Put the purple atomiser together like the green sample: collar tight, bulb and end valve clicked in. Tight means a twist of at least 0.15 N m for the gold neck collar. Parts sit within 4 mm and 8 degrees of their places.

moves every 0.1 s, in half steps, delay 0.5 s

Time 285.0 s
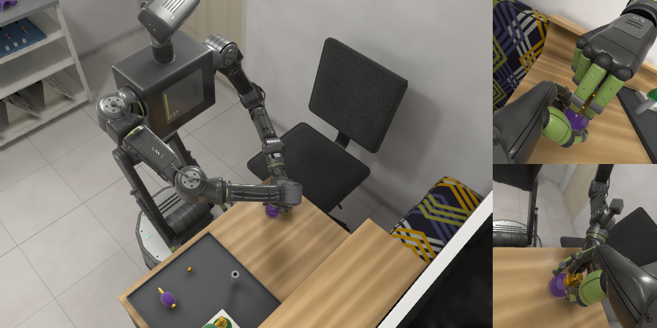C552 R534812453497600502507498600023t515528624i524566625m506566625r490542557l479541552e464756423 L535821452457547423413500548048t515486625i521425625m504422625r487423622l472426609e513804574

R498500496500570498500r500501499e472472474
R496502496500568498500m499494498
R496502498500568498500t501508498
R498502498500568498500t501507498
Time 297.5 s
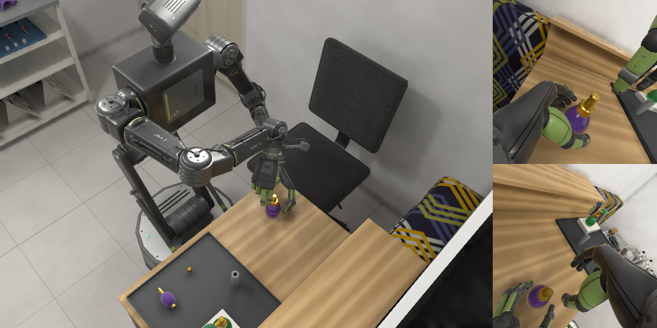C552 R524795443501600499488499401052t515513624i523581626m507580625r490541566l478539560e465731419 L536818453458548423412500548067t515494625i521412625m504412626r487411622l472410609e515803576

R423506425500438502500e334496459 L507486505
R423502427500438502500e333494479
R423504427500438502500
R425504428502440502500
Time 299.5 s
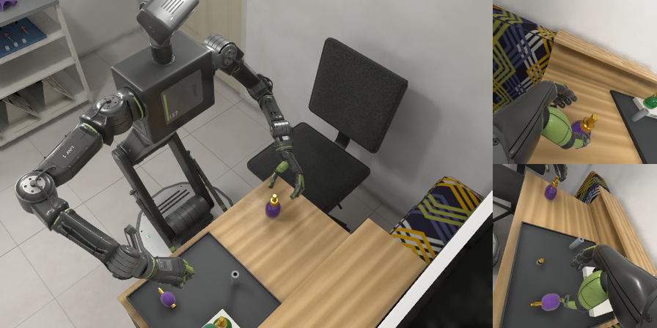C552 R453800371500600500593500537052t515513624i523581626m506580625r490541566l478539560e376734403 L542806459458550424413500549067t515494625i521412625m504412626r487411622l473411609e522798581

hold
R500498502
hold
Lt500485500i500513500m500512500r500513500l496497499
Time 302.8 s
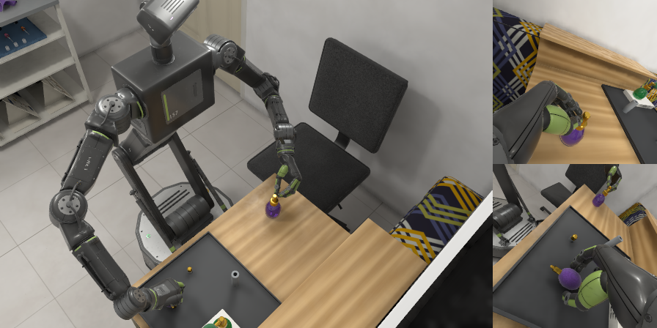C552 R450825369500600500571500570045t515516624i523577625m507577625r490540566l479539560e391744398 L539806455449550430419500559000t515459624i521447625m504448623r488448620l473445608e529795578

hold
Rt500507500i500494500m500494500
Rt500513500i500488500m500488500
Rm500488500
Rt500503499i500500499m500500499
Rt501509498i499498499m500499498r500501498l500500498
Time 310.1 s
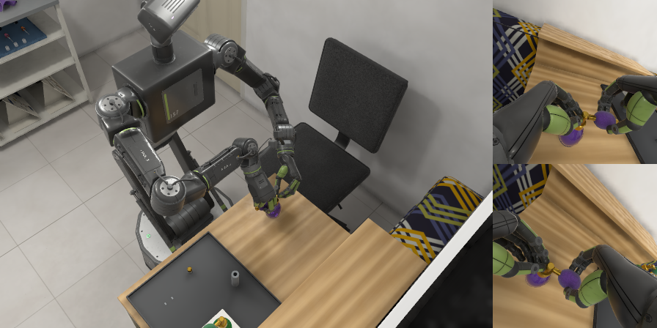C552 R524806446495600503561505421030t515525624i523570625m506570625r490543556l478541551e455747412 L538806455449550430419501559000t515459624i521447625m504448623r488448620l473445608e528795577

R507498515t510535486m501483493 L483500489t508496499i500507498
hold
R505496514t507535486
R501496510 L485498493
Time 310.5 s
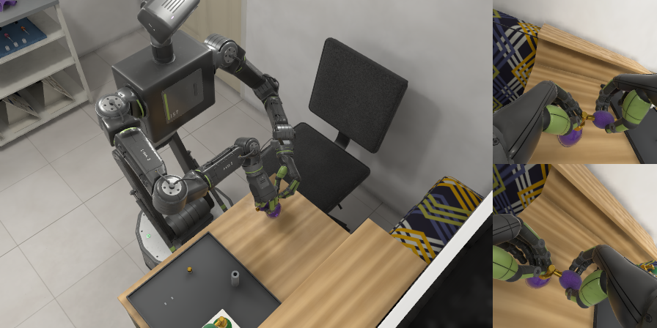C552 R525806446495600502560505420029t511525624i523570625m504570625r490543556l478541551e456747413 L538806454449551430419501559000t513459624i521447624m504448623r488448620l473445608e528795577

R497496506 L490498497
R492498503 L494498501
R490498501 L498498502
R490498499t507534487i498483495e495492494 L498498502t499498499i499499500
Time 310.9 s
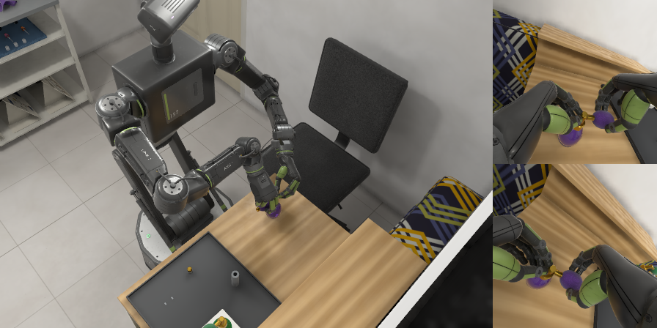C552 R525806446495600502560505420029t511525624i523570625m505570625r490543556l478541551e456747413 L538806454450551430419501559000t515459624i522447624m504448623r488448620l473445608e528795577

R492498497 L500498502
Lt498499499
Rt504533487m500484494 Lt500499500
hold
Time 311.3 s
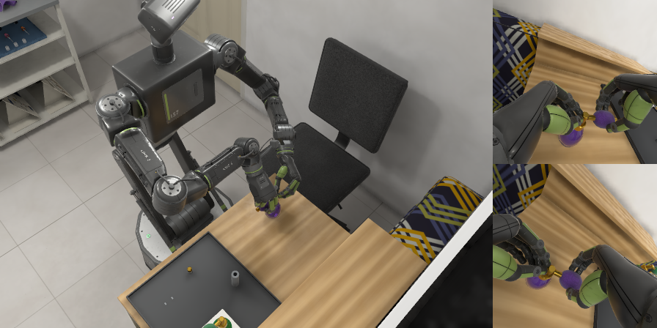C552 R524806446496600503561505421029t512526624i524570625m505570625r490543556l478541551e454747412 L538806455449550430420500559000t517460624i522449624m504448623r488448620l473445608e528795578

hold
hold
L496498500
L494498499
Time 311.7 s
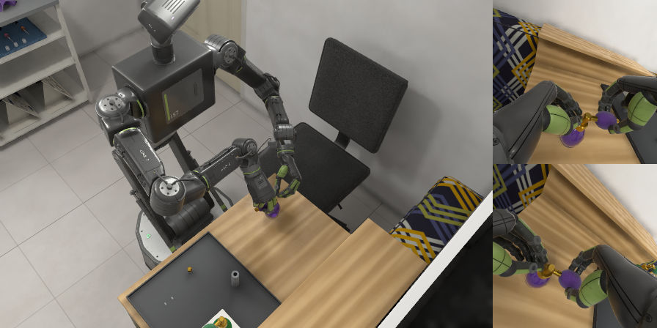C552 R523806445496600503561505421029t513525624i524570626m506570625r490543556l478541551e454746411 L538806455449550430420500559000t515459624i521447624m504448623r488448620l473445608e529795578

hold
L496498498
hold
hold
hold
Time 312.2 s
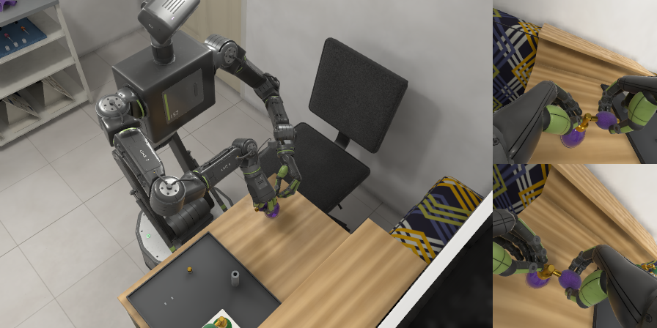C552 R523806445496600503561505421029t513525624i524570626m506570625r490543556l478541551e454746411 L538806455449550430420500559000t515459624i521447624m504448623r488448620l473445608e528795578

Lt500505501i501493502m500497501r500501499
Lt500521504i502475505m500483505r501508492l502504498
Lt500539502i502462503m501465505r503517472l506515485
Rt503533488i498484495 Lt500545498i502462499m502454501r502513456l507518468
Lt500533495i501471495m502467498r501502459l502511459
Lm502479496r500497478
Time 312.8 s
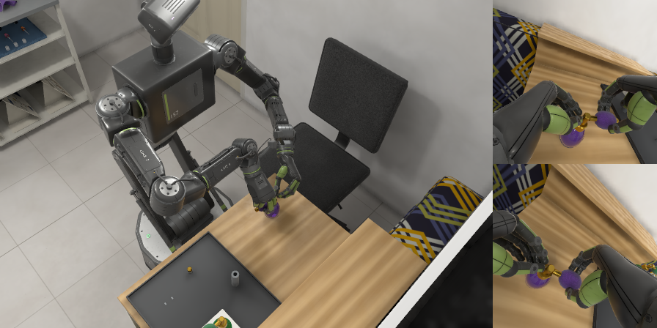C552 R523806445496600503561505421029t513525624i524570626m506570625r490543556l478541551e454746411 L538806455449550430420500559000t515460624i521446625m504447624r488448620l473445608e528795578

Ll499496486
Lr500500498l500498495
Li500499500m500499500r500499497l500499497
hold
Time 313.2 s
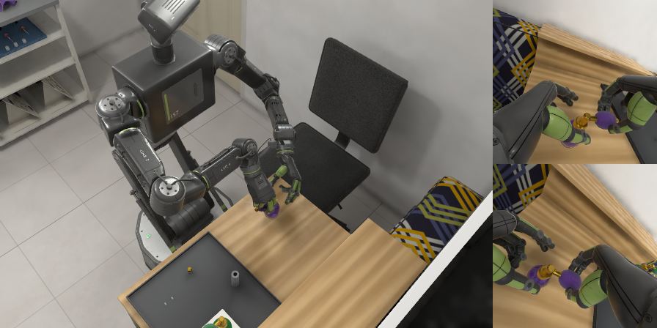C552 R523806445496600503561505421029t512525624i525569625m506570625r490543556l478541551e454746411 L538806455449550430420500559089t515506625i523401627m505402627r490463576l479464576e528795578

hold
hold
hold
hold
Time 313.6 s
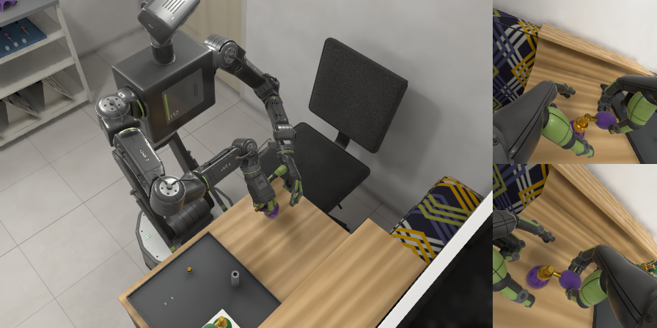C552 R523806445496600503561505421029t512525624i525569625m507570625r490543556l478541551e454746411 L538806455449550430420500559096t515512623i524394624m507394625r490461568l479461561e528795578

hold
Rt504524493i498489497m499489496 L498488504500500498500t500488502i500507501m500507500
Rt501507498i499497499m500497499 L501478506502498496500t500483502i500512501m500512500
Rt500499500i500501500m500501500 L503468510501498490500t500484501i500513500m500512500
R496494500t500497500i500503500m500503500 L499462510501498486500t500489500i500511500m500512500
R496472500498500498500t500494500i500505500m500505500 L487468509504496478500t500496500i500512500m500512500
R494450499495500494500t502490500i500509500m500509500r500500503l500499504 L476474504505494469500t500495500i500506500m500510500
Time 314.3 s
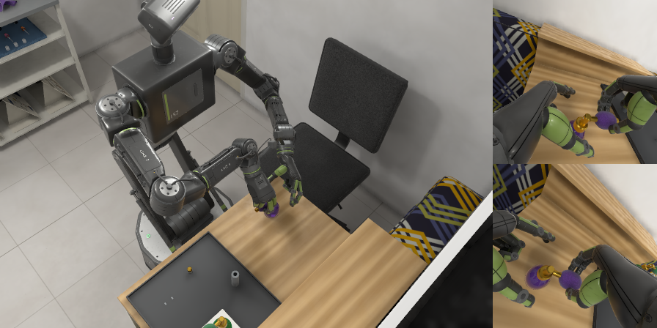C552 R523806445496600503561505421029t512525624i525569625m507570625r490543556l478541551e454746411 L538806455449550430420501560096t515512623i524394624m506394625r491460566l479461560e529795578

R477440486495498494500t502493500i499505500m500505500r500499504l500499503 L470480501505492465500i500505500m500505500
R455442470497494494500t502497500m500501500r500498507l501498506 L468486499505492465500t500495500i500501500m500501500
R435468452498492496500t502501500i499499500r500499504e424478455 L466488499505492465500t501485499i500507500m500505499r500499498l500500498
R422496441500490498500r500500503l500500503e403486452 L466490499505492465500t500497500i500503500m500503500r500499500l500500499
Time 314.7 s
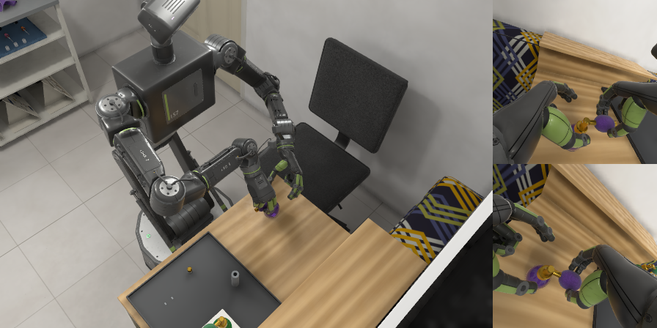C552 R523805445496600503561505421035t512522624i525572625m506573625r490543556l478541551e454745411 L539800457455555430419507558068t515493625i523411625m506410625r491460566l479461560e528795579

R416510435500488500500r500500502l500500502 L466492499505494463500t500503500i500499500m500500501
R414512437500488502500 L466494499505494465500m500498501l500500501
R416508437500490502500r500500502 L466488499505492465500
R416510437500490502500r500499501e372492485 L468492499505492465500
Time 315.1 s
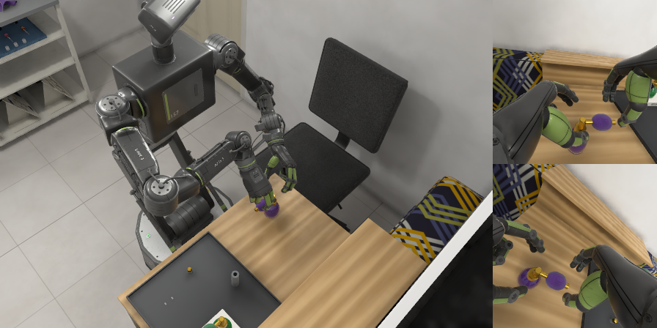C552 R517793441500600500564500423048t514515624i524578625m506578625r490541562l478540556e444740404 L533797457474567430420525554056t515488625i523417625m506417625r491460566l479461560e520801575

R416510437500488500500r500499501e367490498 L468492501505492465500
R418510437500488500500r500499501e368494510 L468494501505492465500
R416512437500488502500e373494521 L468494501505492465500
R416510439500490502500e378492531 L470494501505492465500
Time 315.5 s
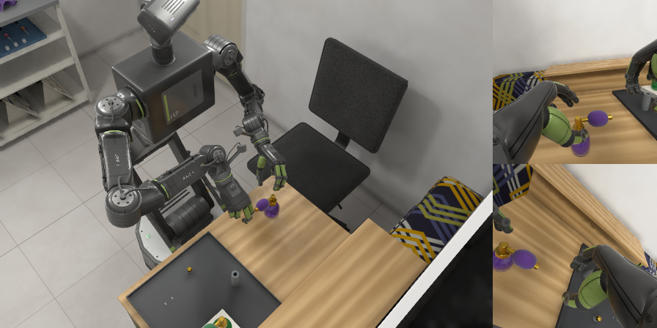C552 R499795427500600499570499429046t515516624i524577625m506578625r490541564l478539559e418739396 L527796457497573432426544551055t515488625i523418625m506418626r491459566l479461559e510807571

R418510439500490500500e385492540 L472496497505492465500
R423516443500488498500e400490545 L475500494505494465500
R442540457496488496500 L485508487503494472500
R463562473492492497500 L492512481502496478500
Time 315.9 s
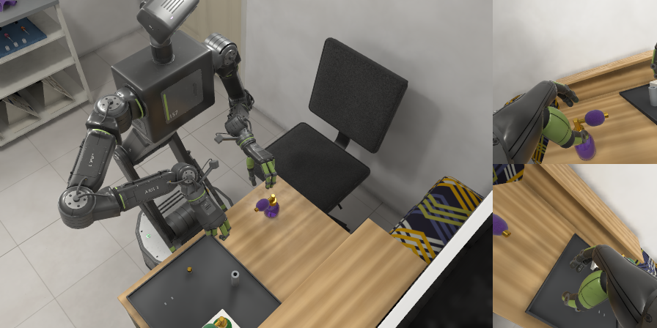C552 R481798412500600499576499435046t515516624i524577625m506578625r490540566l478539559e389737398 L521794457521574436436560548056t515488625i523418625m506418626r491459566l479461560e500810569

R483564489492494497500 L498514480503498486500
R498548498494496497500 L503510486501498492500
R502526504 L503504494
L502500500500500498500
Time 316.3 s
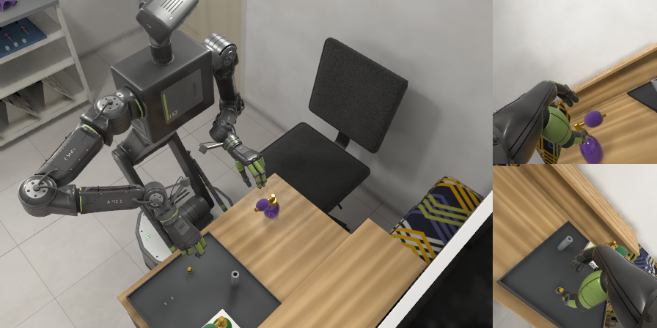C552 R464801399501600499581498442046t515516624i524577625m506578625r490540566l478539559e368736407 L516794456543568440451573548056t515488625i523418625m506418626r491459566l479461560e492811566

L500498502
hold
hold
hold
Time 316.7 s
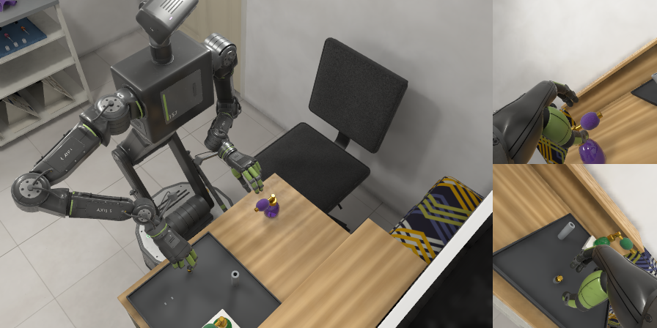C552 R461814397504600494584494446046t515516624i524577625m506578625r490540566l478539559e368739407 L516797452551564443457577548056t515488625i523418625m506418626r491459566l479461560e491812564

R502496502 L502500504e508498499
R504496502 L504500504
hold
hold
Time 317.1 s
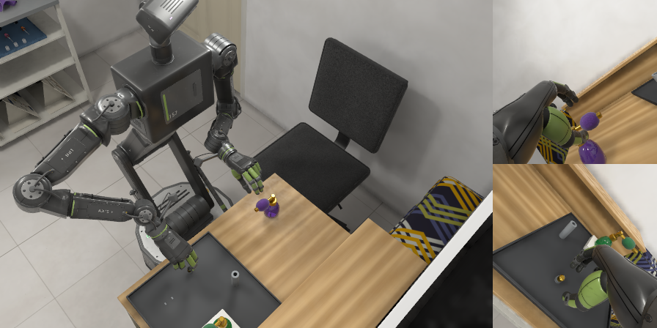C552 R461814397504600494583493445046t515516624i524577625m506578625r490540566l478539559e368739407 L516797452551564442458577548056t515488625i523418625m506418626r491459566l479461560e491812564

L502498502
hold
R504508502t500509500i500491500m500490500 L504502500t500497500i500501500m500502499
R514530501t500506500i500497500m500497500 L511514491t501487499i500506500m500507499r499500498l500500499
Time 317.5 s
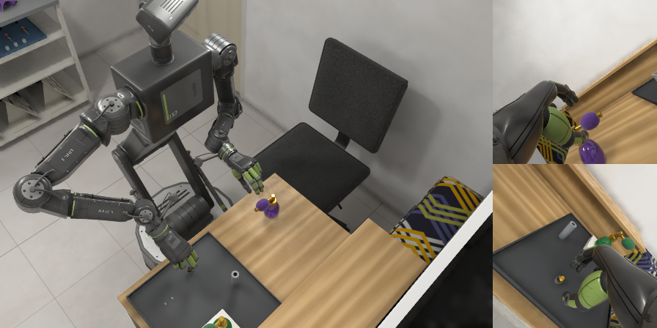C552 R461814397504600494583493445046t515516624i524577625m506578625r490540566l478539559e368739407 L516797452551564442458577548056t515488625i523418625m506418626r491459566l479461560e492811564

R520548498t500501500i500498500m500498500 L520526480500498500500t500497500i500501500m500502500r499500500l501500500
R514550497t500503500i500495500m500494500 L524532474t501486498i500508499m500507499r500500498l500500499
R506540499i500495500m500494500 L524530474t500504500i500501500m500499500r500500501l500500501
R502520502t500504500i500495500m500494500 L520524480
R500502502498500500500t500504500i500497500 L513516489t499508501
R500496502t500506499i500497499m500496499
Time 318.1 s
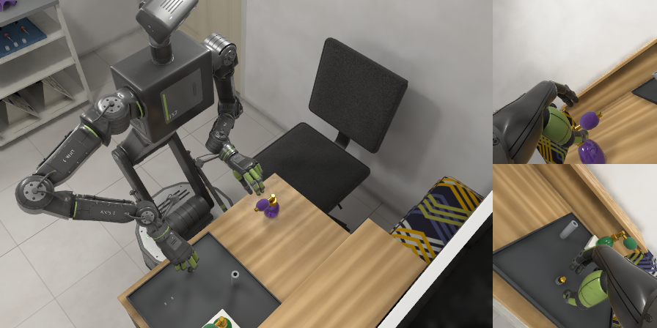C552 R463818397504600494583494445036t515522624i524573625m506572626r490540566l478539559e372741405 L518799450551564443458577548045t515481624i523421625m506422625r490459565l479461559e493811562

Rt501518495i499491497m499491496r500500498l501500498
Rt500502500i500499500m500499500r499500500l501500500 L500498502
Rt500496501i500502501m500503501r500500501l500500501
Rt499491503m501506502r500500501
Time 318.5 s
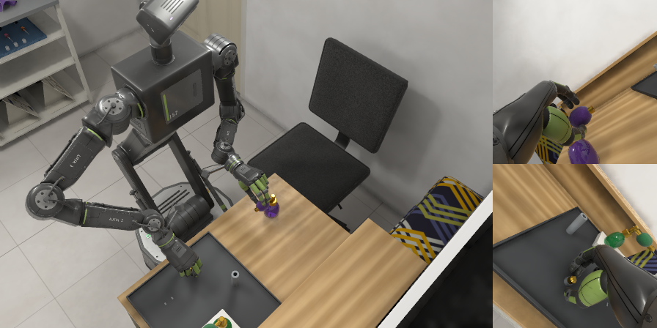C552 R465826396504600494583494445028t515524624i524568625m506567626r490540566l478539559e375744404 L523806445551564443457577548045t515483624i523423625m506422625r490459566l478461560e495812559

Rt500496501m500503500l500500501
Rt500505500i500496500m500495500 Lt500489500i500509500m500509500
Rt500507500m500495500 Lt500486500i500512500m500512500
Ri500496500m500495500 Li500512500m500512500
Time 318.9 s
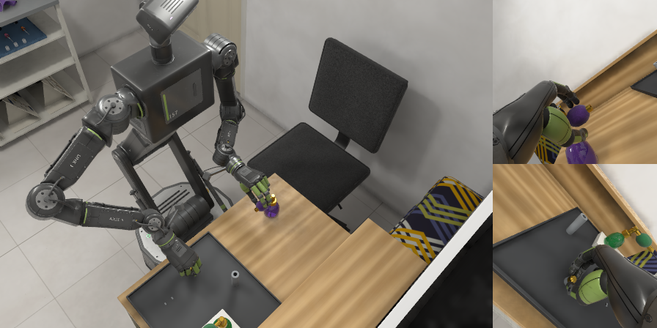C552 R464826396504600493583493445014t515533623i523563624m506562624r490540565l479539558e375744404 L523806445551564443457577548048t515485625i523422625m506422625r490459566l478461560e495812559

Rt500505500i500496500m500495500 Lt501494498i500502499m500500499r500500499l501500499
Ri500496500 Lt502481494i499508497m499505497r500500497l501500497
Rt500504498i500499499m500498499 Lt503468488i498514495m499511494
Rt501516494i499495497m499494496r500500498l500500498 Lt504467487i498516495m499514494r500500497l501500497
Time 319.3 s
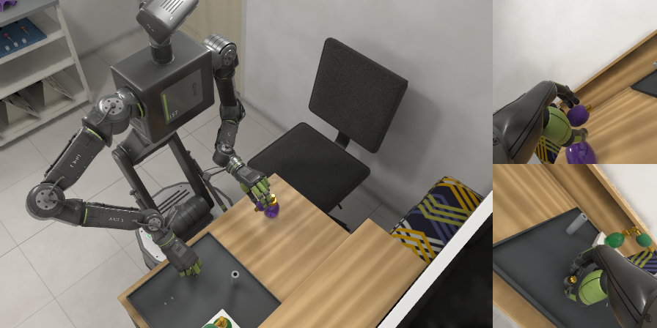C552 R464826396504600494583493445018t515530624i523563625m506563625r490540566l479539560e375744404 L523806444551564443457577548038t515480625i524427626m506426625r490459566l478461560e495812559

Rt503524490i498491496m499490494r500500497l501500497 Lt504467488i498519495m500516495r500500497l501500497
Rt503524490i498490496m499489494r500500497
Rt502520492i499491497m500490495r500500497l501501497 Lr500500497l500500498
R500488502r500500497 Lt504466487l500500498
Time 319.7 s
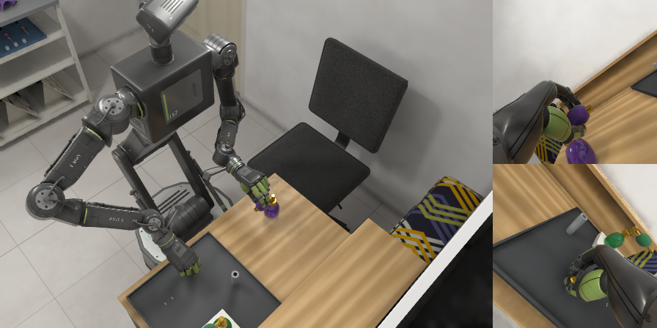C552 R464826396504600493583493445010t515534625i524559625m506559626r490540566l479539560e375744404 L523806445551564443457577548031t515475624i524429625m506429625r490459564l479461558e495812559

R500466502502500498500t501520492r500500497l500500498 Lr500499497l500500498
R502442502506502495500r500500497l500500498
R503422506509502491500 Lm499515494r500499498l500499498
R513418513517502484500t501519492i498492497r500501497l500501498
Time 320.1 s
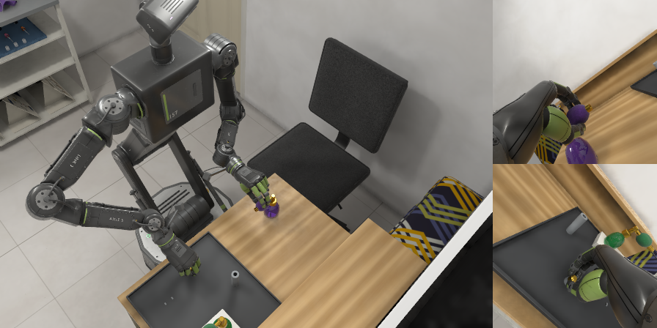C552 R464826396504600494583494445005t516538623i523558624m505559624r490540563l479539557e375744404 L523806445551564443457577548030t515475624i524430625m507430625r490460561l479461555e495812559

R533432527532504473500
R550456542543506464500 Lr499499499l500499499
R558482547547508460500t501521491i498491497m500489495r500501499l500501498
R563498551548508458500t501523489i498489496m499488494
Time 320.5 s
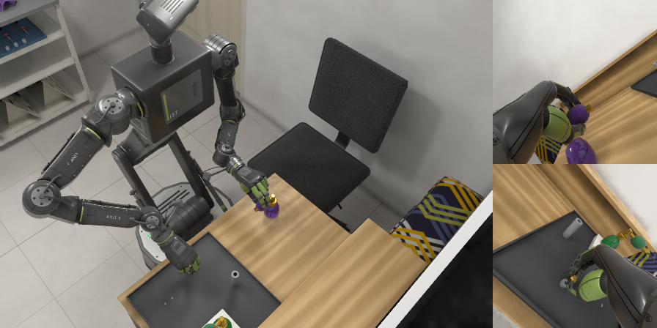C552 R465817396506600496583493444005t516538623i524558624m506559624r490540560l479540554e370740406 L523806444551564443457577548030t515475624i524430625m507430625r490459558l479461553e495812559

R565504552548508456500t501526487i497488495m499486493r499501499
R563504551546508458500t501525488r499501499e526548494
R552504548541506464500r499501499
R546504542535506469500i498487495r500501499
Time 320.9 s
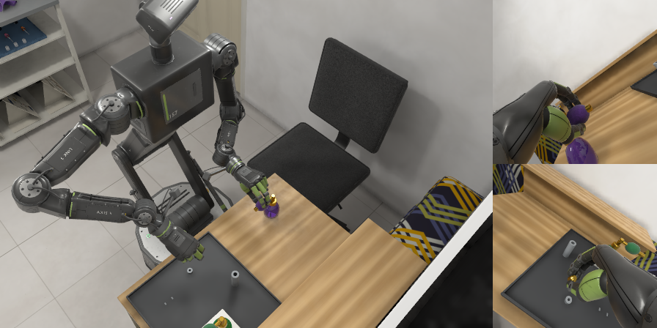C552 R473804403528594520579490439005t516538623i524558624m506559624r490541557l479541552e369739407 L523806445551564443457577548030t515475624i524430625m506430625r490458557l478459551e495812559

R544506540534506471500
R548506542535506469500
R552506546537506467500t501522490i498488496m500487494r500501500
R557512551539508466500i498489496
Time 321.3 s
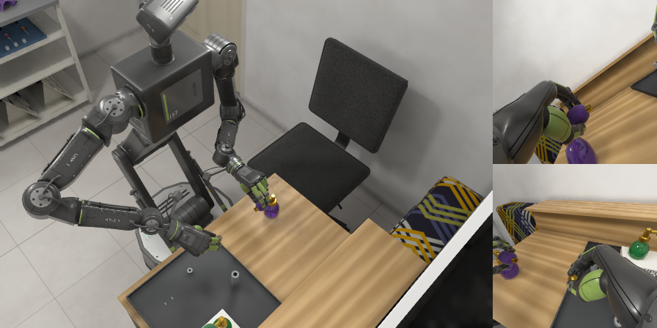C552 R488804415555568548572490431005t516539623i523558624m505559624r490542556l478542551e374749405 L523806444551564443457577548030t515475624i524430625m506430625r490458556l478459551e495811559

R559518553539508466500t501523490
R548522546532506473500t500522490
R535520535520504482500t500519492i499490496m500489494
R520512520511502491500t500518492
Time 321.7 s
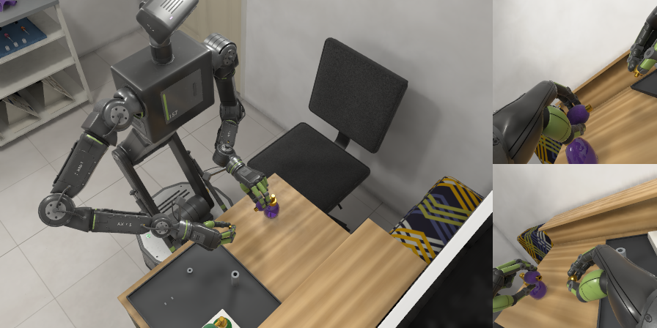C552 R499804424570539560567494426005t516539623i523558624m505559624r490543556l478542550e377773414 L523806445551564443457577548030t515475624i524430625m506430625r490458556l478459551e495811559

R507504509t499513495i499493497m500491496
Ri499494498
Rt499515494
Rt500516494
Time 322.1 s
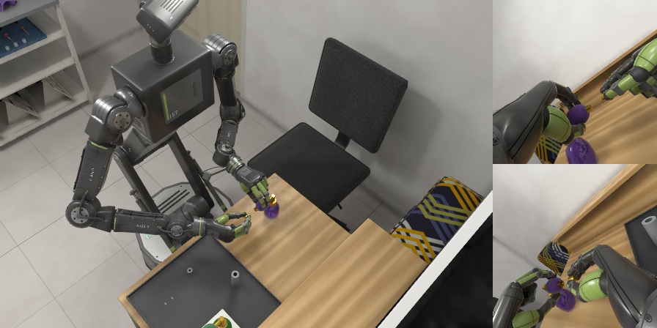C552 R510807434578507563563499422005t515538623i523558625m506559625r490543556l478542550e385794430 L523806445551564443457577548030t515475624i524430625m506430625r490458556l478459551e494811559

Rt500517494i498494498m499490496
Ri498493497m499490495
R500498504
hold
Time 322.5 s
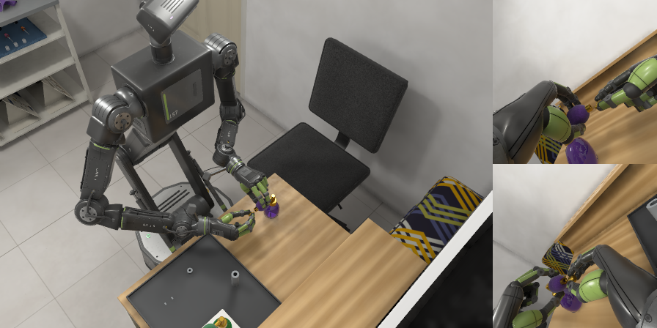C552 R512808435578503562562500422006t515537623i524557624m506559625r490543556l478542550e386795431 L523806444551564443457577548030t515475624i524430625m506430625r490458556l478459551e494811559

hold
R496492504500506500500
R494486505500510500500
R497490506500508500500
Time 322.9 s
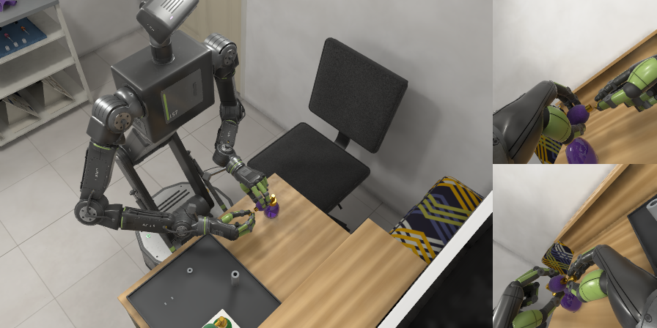C552 R512808436578503562562500422006t515538623i523557624m506559625r490543556l478542550e386795431 L523806445551564443457577548030t515475624i524430625m506430625r490458556l478459551e494811559

R503496506
R502498504
hold
hold
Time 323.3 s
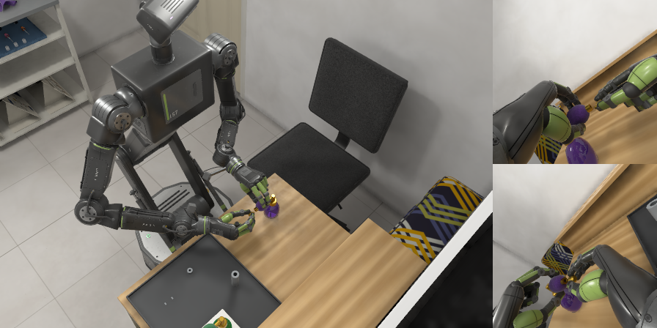C552 R511807436580503560560500420006t514537624i523557624m506559624r490543556l478542550e385797434 L523806444551564443457577548030t515475624i524430625m506430625r490458556l478459551e494811559

R502498504
R505498508500500498500
R507498507
R507498505
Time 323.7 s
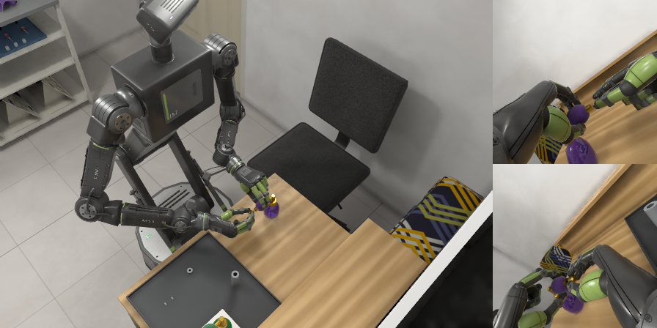C552 R511807436581503558558500419006t514537624i523557624m506559624r490543556l478542550e385798436 L523806445551564443457577548030t515475624i524430625m506430625r490458556l478459551e494811559

hold
hold
Rt501521491i498492497m500489495
Rt502524490i498491497m500487494
R502498504t502526488i498489496m499486493
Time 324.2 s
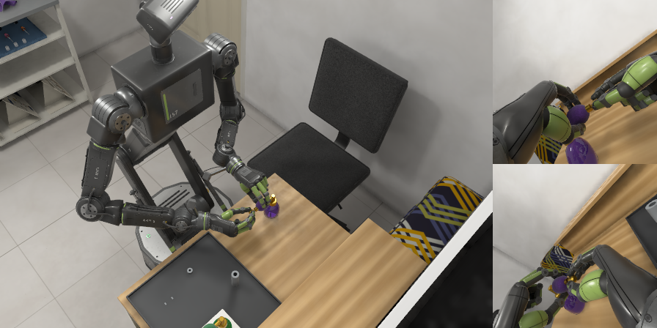C552 R512806437581502558558499418006t514537624i523557624m506559624r490543556l478542550e386799437 L523806445551564443457577548030t515475624i524430625m506430625r490458556l478459551e495811559

R505498506t502523490i498490496m499487494
R507498509t502525489i498489496m499486493 L498498500
R509498509t502524489i498490496 L496498498
R509498511 L494498497
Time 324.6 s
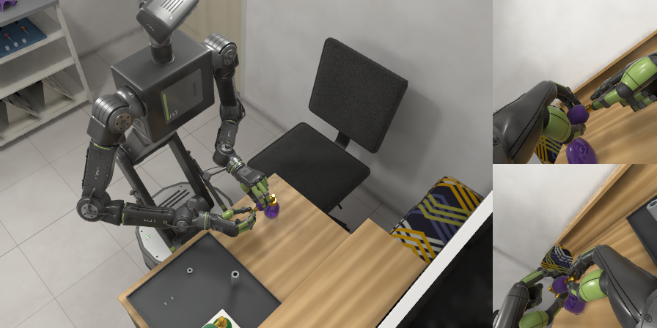C552 R512806437581502558558499419005t514538623i523557624m506559624r490543556l478542550e386799437 L523806445551564443457577548030t515475624i524430625m506430625r490458556l478459551e495811559

R511498511500498500500t502523490m501487494 L490496495
R511498513 L488496495
R511498513 L487496493
hold
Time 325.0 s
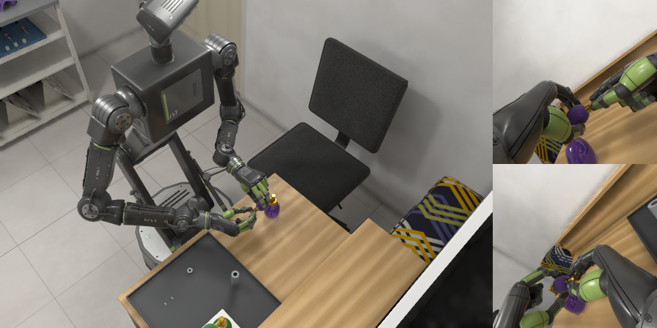C552 R513807437582502558558500418005t514538623i523557624m505559624r490543556l478542550e386799437 L523806445552564443457577548030t514475624i524430625m506430625r490458556l478459551e494811559

Lt508466487i497518494r500499499l500499500
Rt501522491i498491497m499487494 L488496497
R505494508 L490496499
R501494506 L494496501
